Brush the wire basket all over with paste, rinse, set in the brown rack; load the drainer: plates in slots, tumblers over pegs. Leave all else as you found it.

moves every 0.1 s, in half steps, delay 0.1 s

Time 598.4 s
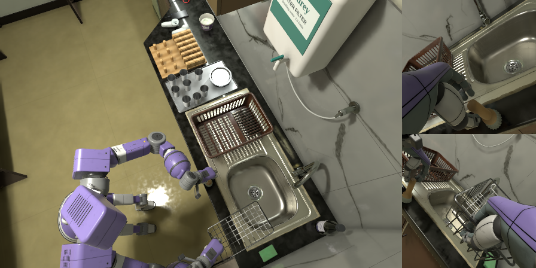C570 R506806229517598514569478569000t519549622i525555627m505542620r490543556e434818194 L499835307500600500415500448034t515478624i524429625m506428625r490460566e430804351

L500574498t500495499i500503499m500504499
L500554500t500502501i500499501m500500501
L500532500r500500501
L500512500
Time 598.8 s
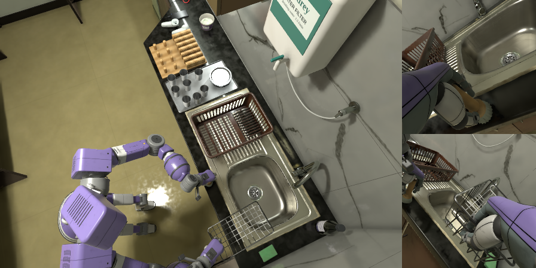C570 R506807230516598515569478569000t520549621i525555627m505540620r490544555e434818194 L499847307500600500415500448031t515476624i524430626m506430625r490460566e427809350

Ri493478490m499497498 Lt500501500
Rt499524486i493477490m500499499
hold
Lt500496500i500504500m500504500
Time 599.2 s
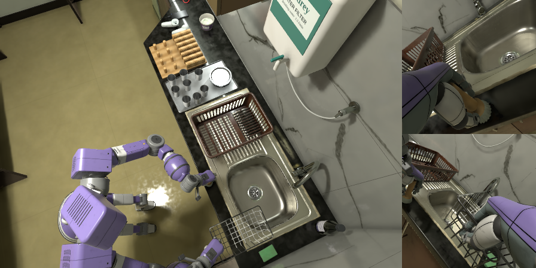C570 R506807230516598515569478569000t521549621i527554627m505539619r490544555e434818194 L499847307500600500415500448032t515477624i524429626m506430626r490460566e427809350

Lt500491500i500507500m500509500
Lt500490500m500506500
Lt500495500i500507500m500506500
Lt500500499i500502499m500502499
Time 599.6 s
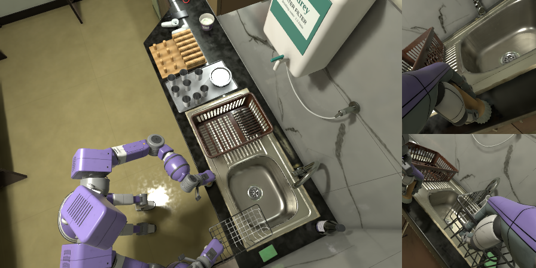C570 R506807230516598515569478569000t520549621i527554627m505540619r490544555e434818194 L499847307500600500415500448018t515469625i524436626m506436626r490460566e427809350

Lt501493497i499505498m500506497r500500498
Lt501490497r500500497
Lt501488497i499505499m500506498
Lt501487497i499506499r500500497
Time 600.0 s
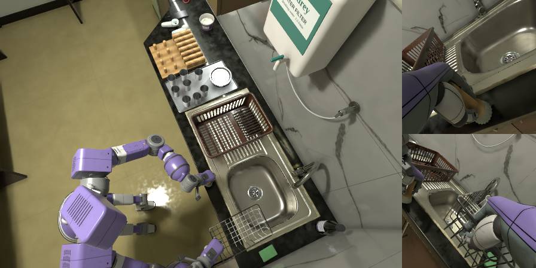C570 R506807230516598515569478569000t520549621i527554627m505540619r490544555e434818194 L499847307500600500415500448016t515469624i524438625m507438624r490460564e427809350

L500496500r500500497e502492504
L500486500t501486496i499508498m499506498
Rt500525486i491477489 L500460500t501486495m499507497r500499498
L500434500t501484495i499510497m499508497r500499498
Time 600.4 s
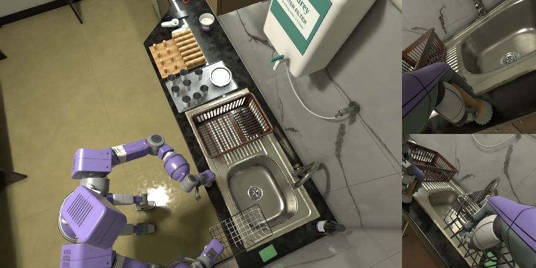C570 R506807230516598515569478569000t520549622i527554627m505540619r490544555e434818194 L499843307500600500415500448014t515468624i524437626m506439625r490460561e428807350

L500416500t501483495r500499498
R498498500t499525486 L498412502500502500500t501483494i498511496r500499497
R494500499500498498500 L488418516502508498500t502482494i498512496m500508497e507462523
R486504500500496500500 L476428531501514496500t502481493r500499498e489466546
